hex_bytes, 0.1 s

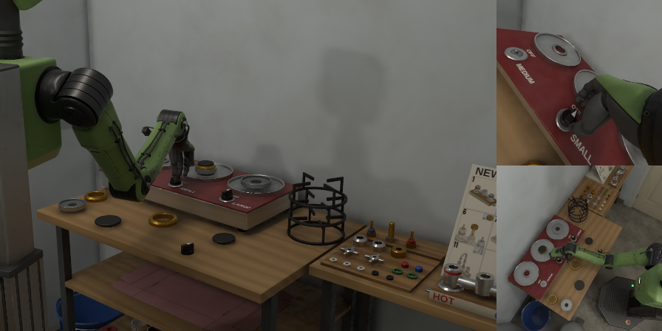R -203 648 1950, 0 100 0, 24 0 97, 46, tips 15 16 125, 24 77 125, 6 77 126, -10 40 66. Base. Camera 1559, 1 30 95, 100 -2 0

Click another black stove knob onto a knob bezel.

80D7FE8018008007F285F800800800800800800800800800800800800800800800
